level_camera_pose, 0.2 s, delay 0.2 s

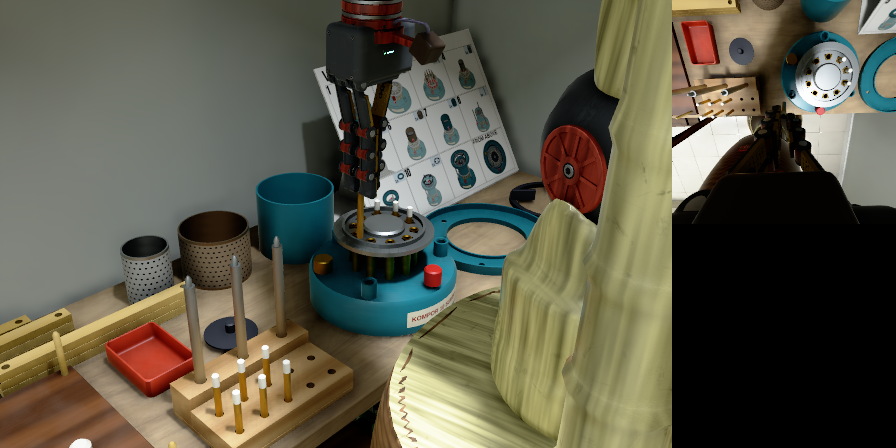R 33 329 748, -2 100 0, 71 2 71, 7. Camera 564, 0 46 89, 100 1 0
R508582437498600500571502571007

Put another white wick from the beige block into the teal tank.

R524584456499600501571500571000
